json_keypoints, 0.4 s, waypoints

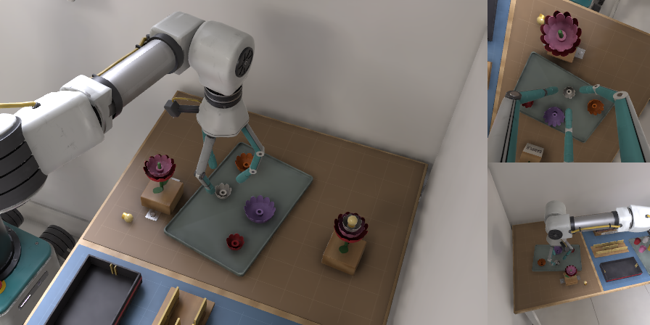R 583 161 863, -1 0 -100, 10 99 0, 52, tips 0 -32 200, 28 16 199, -28 16 200. Camera 923 -502 1787, -26 59 -76, 90 44 3
{"arm": {"points": [583.9, 161.4, 982.6, 579.0, 125.3, 862.7, 586.5, 196.9, 862.5], "thumb": [0.0, -32.3, 199.6], "index": [28.2, 16.1, 199.4], "middle": [-28.1, 16.1, 199.6]}}

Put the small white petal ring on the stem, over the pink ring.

{"arm": {"points": [585.7, 163.2, 963.0, 581.6, 127.3, 843.0, 589.8, 199.0, 843.0], "thumb": [0.0, -32.4, 199.5], "index": [28.4, 16.1, 199.4], "middle": [-28.6, 16.2, 199.8]}}
